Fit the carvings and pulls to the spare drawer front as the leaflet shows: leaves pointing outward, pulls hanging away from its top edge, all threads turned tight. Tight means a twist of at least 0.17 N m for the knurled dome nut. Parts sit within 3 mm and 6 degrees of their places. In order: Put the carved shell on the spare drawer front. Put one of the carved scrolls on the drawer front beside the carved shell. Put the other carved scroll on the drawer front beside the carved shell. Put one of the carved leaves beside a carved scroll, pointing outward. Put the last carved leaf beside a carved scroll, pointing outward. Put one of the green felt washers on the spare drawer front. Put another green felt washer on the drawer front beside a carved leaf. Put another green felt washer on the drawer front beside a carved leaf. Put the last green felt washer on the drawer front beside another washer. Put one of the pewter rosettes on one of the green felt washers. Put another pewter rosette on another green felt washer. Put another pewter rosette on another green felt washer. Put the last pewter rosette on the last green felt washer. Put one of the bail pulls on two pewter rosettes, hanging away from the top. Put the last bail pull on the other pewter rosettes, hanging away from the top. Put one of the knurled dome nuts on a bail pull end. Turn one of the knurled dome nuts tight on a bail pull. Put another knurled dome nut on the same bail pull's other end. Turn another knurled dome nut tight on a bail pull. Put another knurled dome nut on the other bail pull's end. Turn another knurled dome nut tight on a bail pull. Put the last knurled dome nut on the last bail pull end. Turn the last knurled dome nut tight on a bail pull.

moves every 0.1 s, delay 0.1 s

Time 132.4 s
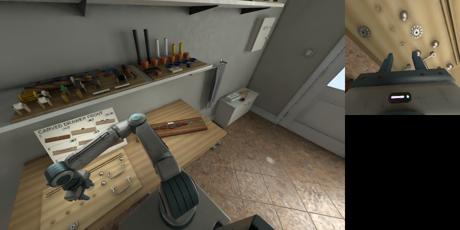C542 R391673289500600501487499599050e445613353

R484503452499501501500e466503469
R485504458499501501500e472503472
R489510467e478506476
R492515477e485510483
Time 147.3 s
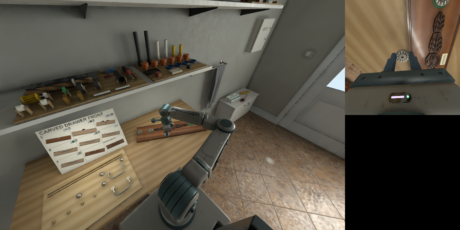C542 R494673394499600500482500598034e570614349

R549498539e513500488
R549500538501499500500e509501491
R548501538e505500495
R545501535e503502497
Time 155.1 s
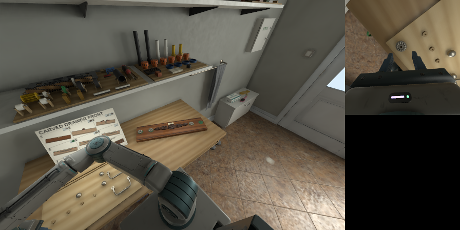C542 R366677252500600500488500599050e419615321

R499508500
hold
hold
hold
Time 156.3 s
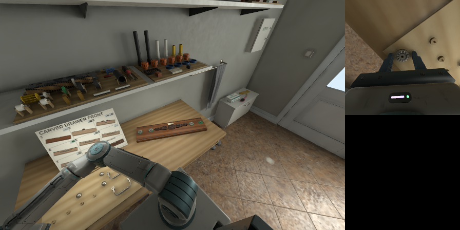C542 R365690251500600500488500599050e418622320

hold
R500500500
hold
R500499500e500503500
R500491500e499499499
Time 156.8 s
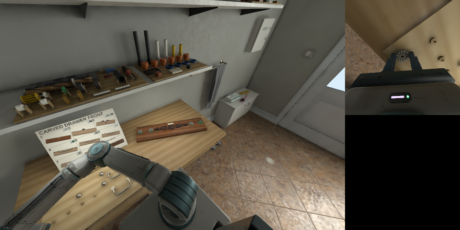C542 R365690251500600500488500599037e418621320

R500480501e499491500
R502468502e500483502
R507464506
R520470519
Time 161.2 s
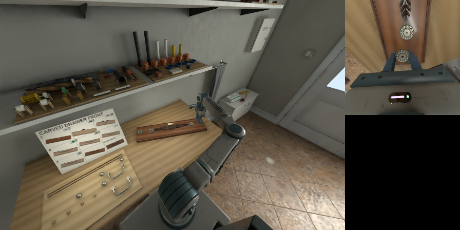C542 R558675429500600500480500598037e575615344

R505505508
R502503503
hold
hold
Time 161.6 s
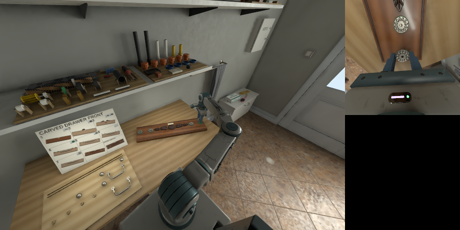C542 R561676432500600500480500598037e573615346

hold
R505502503
R510504504
R510506504e499507502
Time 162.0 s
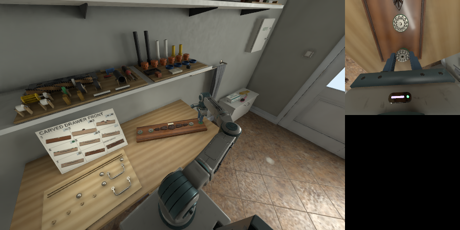C542 R563677433500600500480500598037e573616346

R508507503
R504507501
R501505500
R500506500
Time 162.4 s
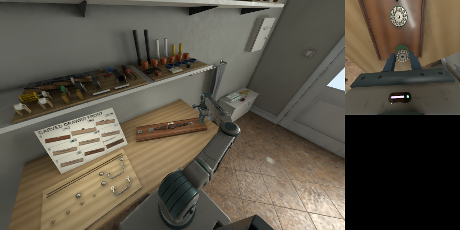C542 R565678434500600500480500598037e572616347

R500507500
R500511500
R500515500
R500513500
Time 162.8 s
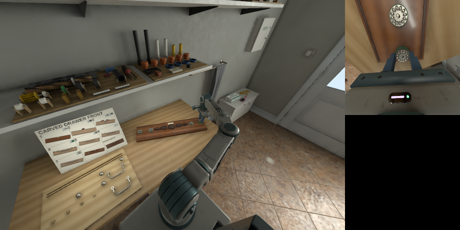C542 R565683434500600500480500598037e572619347

R499507500
hold
hold
R500501500500500501510
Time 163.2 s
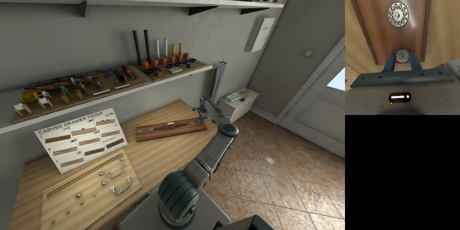C542 R565685434500600500480500598037e572619347

hold
R500499500500500500500
R500491500
R499482499500500500478e501492500
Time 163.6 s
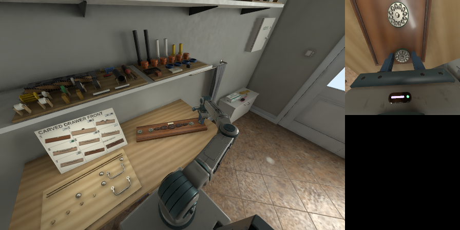C542 R565684434500600500480500598047e572619347

R494474495e505491494
R485472488500499500500
R472480477500498500500
R460490468500497500500e516493482
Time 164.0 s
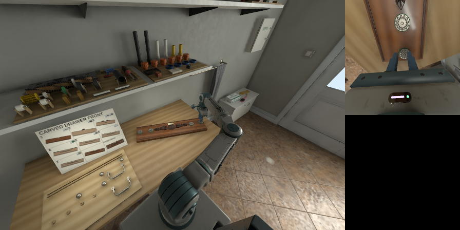C542 R558675429500600500478500598025e576615343

R453497462500496500500e515498482
R450499459499496500500e512501485
R449499458499496500500e508501490
R448500459499495501500
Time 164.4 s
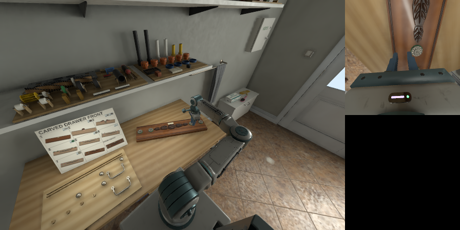C542 R538674412501600501473499596025e581615336

R448502459499495501500e501500498
R448501459499496500500e498501503
R448500458499496500500e495502507
R448499459499495501500e491498511
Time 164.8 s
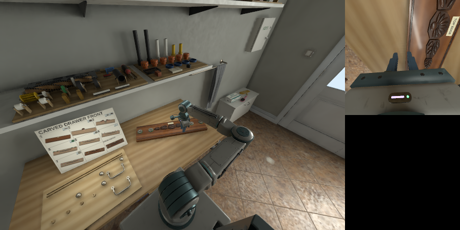C542 R515674395501600501467499594025e581615337

R448502458499495501500e489502514
R449500458500496500500e485501518
R449499458500496500500e481499522
R449501458499495500500e476499526
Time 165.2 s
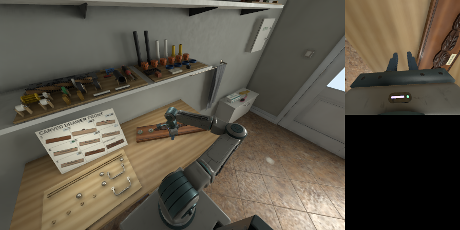C542 R494674377500600501461499592025e575614344

R450500458499495500500e470499529
R450500457499496500500e466500531
R451500456500496501500e460500531
R452500456500495501500e453500532
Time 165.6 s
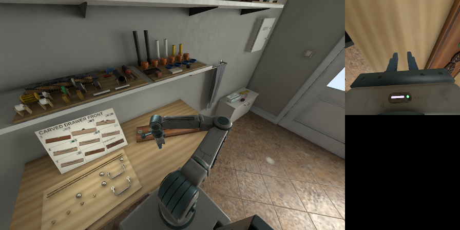C542 R472673359500600501455499589025e560613357

R453500455499495500500e446500531
R454500454499496500500e438500529
R455501451500496500500e436501527
R457498450500496501500e429499521
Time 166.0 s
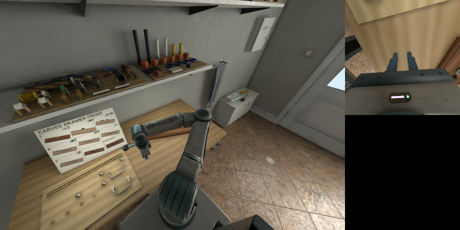C542 R455672342500600500450500586025e542611367

R460500448499495501500e429499516
R464501447499495500500e427500510
R469500449500496500500e427501503
R473500452500497500500e434502499
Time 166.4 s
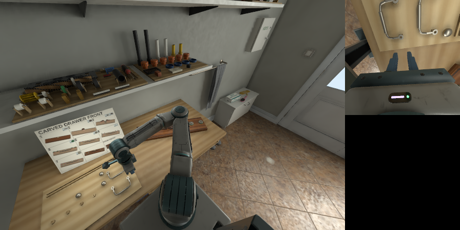C542 R437673317500600501444500583025e502612375

R477503458499497501500e443503494
R481507465499497500500e453505493
R486512475500498500500e463508492
R491516483
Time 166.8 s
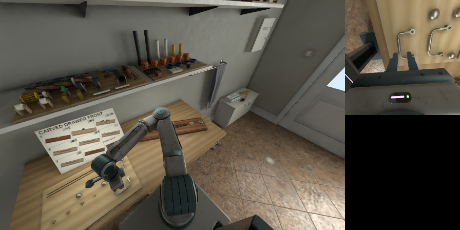C542 R429675303500600500441500580025e484612373

R495514491
R499511497
R500506500
hold
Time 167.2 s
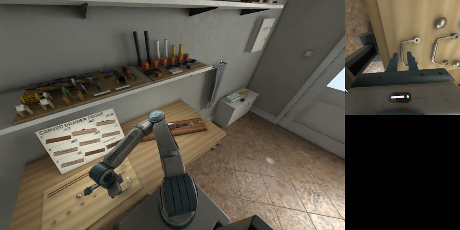C542 R427682299500600500440500580025e477617371

hold
hold
R500508498
R500517497
R500518498e499513500
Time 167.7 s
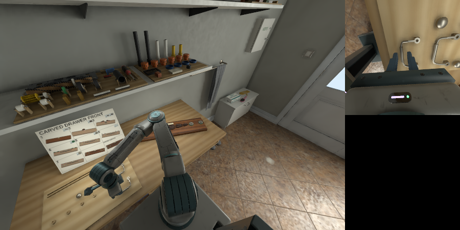C542 R427684299500600500440500580025e477619370

R501514500e501512500
R501509500
R500506500
hold
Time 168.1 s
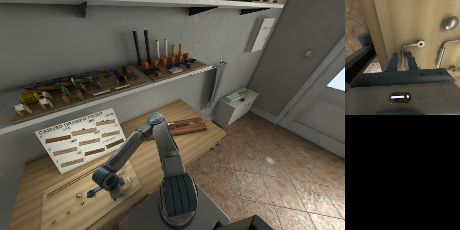C542 R427689299500600500440500580025e477622370

R500501500500500500476
hold
hold
hold
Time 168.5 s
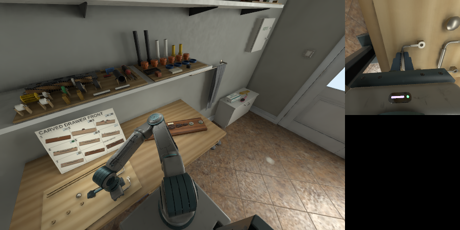C542 R427689299500600500440500580010e477622370

R500498500
R500491500
R500482501
R500472502e503485502
R501466507500501500500
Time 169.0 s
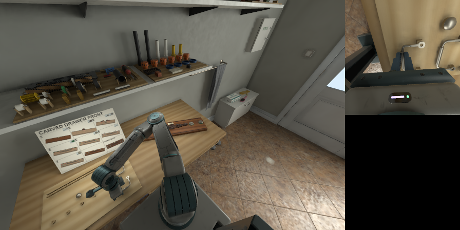C542 R427684299500600500440500580010e477618371

R503471525499504500500
R506480545500506500500e547490510
R507490559500508500500e558497510
R507497564500508500500e558498506
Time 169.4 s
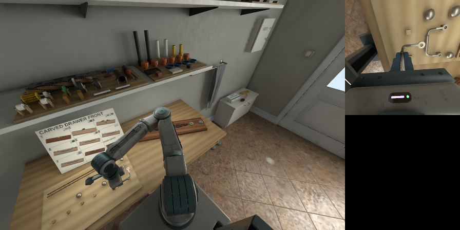C542 R429674312500600500446500584010e495613374

R507500565500509500500e553499502
R508500565501509500500e544502499
R508500566501509500500e537501497
R507500566500509500500e532500497
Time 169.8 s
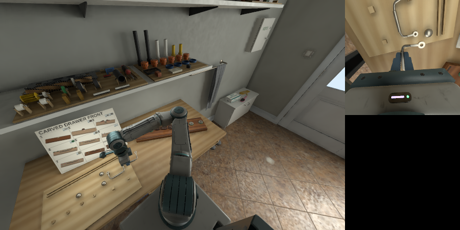C542 R432673340500600500457500590010e515613374

R507500566500509500500e525500496
R507500565501508500500e518500497
R507501561501508500500e512501497
R506499558501508500500e507499499
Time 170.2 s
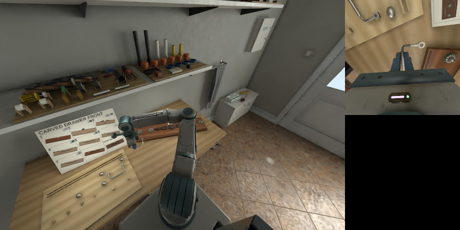C542 R436673368500600499469501595010e524613373

R505501551501507500500e502502500
R504501544501506500500
R503506534
R502508527501502500500
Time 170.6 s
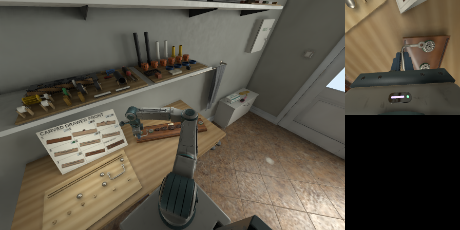C542 R438676389500600499478501598010e524616373

R501509517
R501509509e499509501
R500505503e499507500
hold
